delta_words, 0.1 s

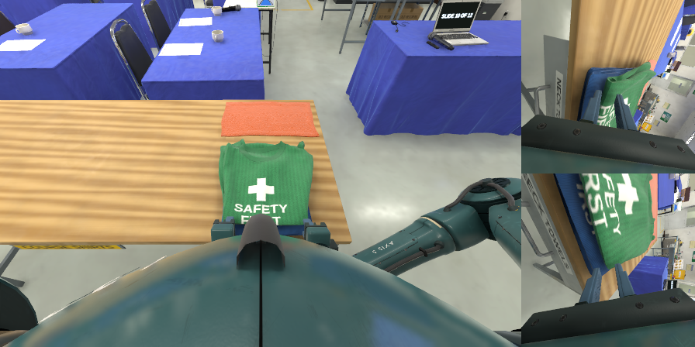R 126 537 231, 1 62 78, -1 -78 62, 25. L -83 539 239, -1 62 78, -1 -78 62, 25. Base. Head 0 52. Camera 1413, 0 79 62, 100 0 0

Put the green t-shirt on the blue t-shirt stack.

R right 3 up 14 near 12 tipnear 5 cw 1 L left 2 up 14 near 10 tipnear 4 cw 3 tipleft 1 B500500500 E500500
